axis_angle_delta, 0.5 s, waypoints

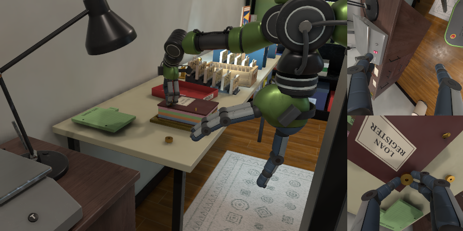R 393 -409 892, -1 1 -100, -41 91 1, 17, tips 0 -17 145, 12 20 147, -12 16 146. L 233 220 1026, 59 -1 -81, -81 0 -59, 126, tips 0 75 145, 12 -74 147, -12 -74 147. Base. Camera 306 674 1286, 6 -92 -39, -100 -8 3

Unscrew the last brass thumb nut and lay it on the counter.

right position: -0.2 -0.2 0.1; rotation: -0.12 -0.08 -0.99 4.1; gripper: 3.0; thumb: 0.0 -0.8 0.1; index: 0.0 0.7 0.0; middle: 0.0 0.8 0.1
left position: 0.0 0.0 0.0; rotation: 0.98 -0.19 0.00 0.1
base: 0.0 0.0 0.0
